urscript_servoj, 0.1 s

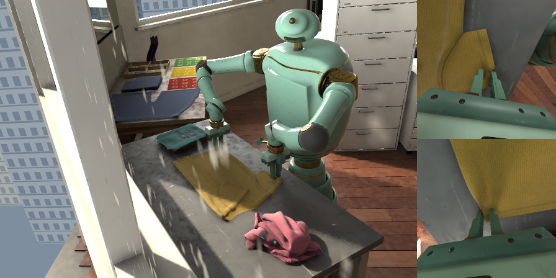R joints 88 53 -112 125 90 -82 11, 364 -221 814, 1 1 -100, 100 0 1, 15. L joints 89 33 -118 134 86 -87 42, 286 124 814, 0 1 -100, -100 1 0, 16. Torso joints 302. Base. Camera 1072 1137 1676, -39 -80 -47, -88 47 -8
servoj([1.5446, 0.9280, -1.9515, 2.1797, 1.5690, -1.4330, 0.1877]) # right
rq_move(220) # right
servoj([1.5559, 0.5723, -2.0598, 2.3344, 1.4949, -1.5156, 0.7412]) # left
rq_move(218) # left
set_torso([0.302])
set_base([0.000, 0.000, 0.0000])

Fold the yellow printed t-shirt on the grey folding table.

servoj([1.5444, 0.9255, -1.9523, 2.1736, 1.5791, -1.4332, 0.1816]) # right
rq_move(234) # right
servoj([1.5489, 0.5712, -2.0618, 2.3273, 1.4871, -1.5127, 0.7375]) # left
rq_move(235) # left
